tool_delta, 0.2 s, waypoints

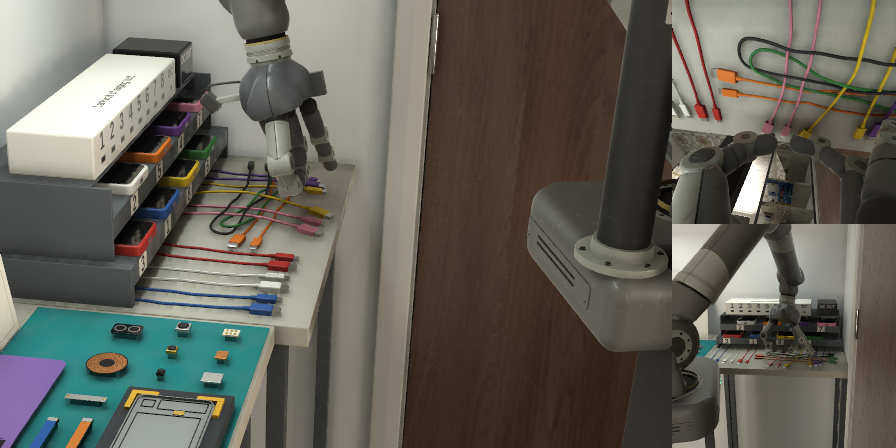R -31 518 1331, 23 96 -15, 14 12 98, 14, tips 0 -20 158, 30 124 158, 0 17 160, -30 119 162. Base. Camera 1415, 2 39 92, 100 -4 0

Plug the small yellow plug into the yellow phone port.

R501502499500500500499t500500499i500503497m500500500r500506494 B500500500
